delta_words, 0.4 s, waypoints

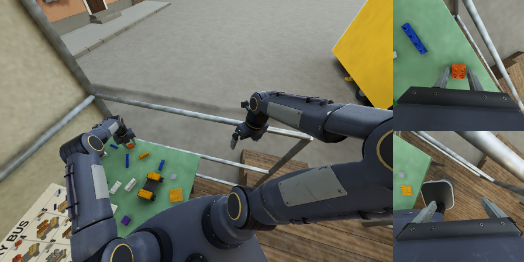R 212 510 339, 0 100 0, 94 0 34, 110. L -438 781 499, 0 100 0, 83 0 56, 44. Base. Camera 804, 0 79 62, 100 0 0

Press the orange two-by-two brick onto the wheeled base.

R right 0 tipaway 0 L down 3 close 40 B500500500
